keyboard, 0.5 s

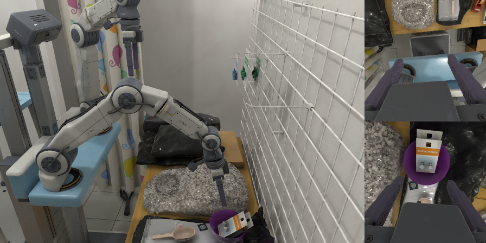R 143 696 786, 22 98 0, 2 0 -100, 80. L -177 284 985, 0 100 0, -6 0 -100, 80. Camera 918, 0 45 89, 100 0 0

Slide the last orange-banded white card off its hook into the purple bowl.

-
